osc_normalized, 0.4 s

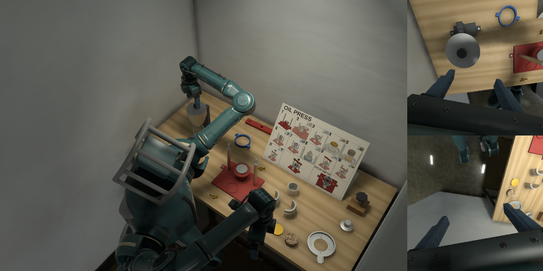R 406 -91 1203, 0 0 -100, 0 100 0, 110. L -34 562 1087, 1 1 -100, 71 -70 0, 80. Base. Camera 476 -641 2307, -24 62 -75, 95 30 -6

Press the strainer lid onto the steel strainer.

done
